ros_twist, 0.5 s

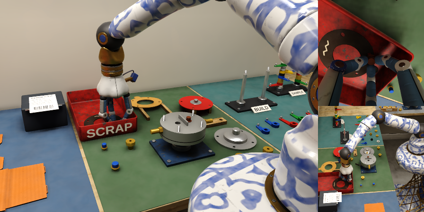R 626 61 28, 0 0 -100, -98 18 0, 10, tips 0 -15 146, 14 8 146, -7 4 144. Base. Camera -65 379 429, 75 -52 -42, -56 -83 3

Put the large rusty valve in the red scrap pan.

twist: {linear: {x: 0.000, y: 0.000, z: 0.000}, angular: {x: 0.00, y: 0.00, z: 0.00}}
gripper: {position: 0.011}
thumb: {thumb_x: 0.000, thumb_y: -0.014, thumb_z: 0.005}
index: {index_x: 0.016, index_y: 0.014, index_z: 0.008}
middle: {middle_x: -0.009, middle_y: 0.003, middle_z: 0.003}
cmd_vel: {linear: {x: 0.000, y: 0.000}, angular: {z: 0.000}}
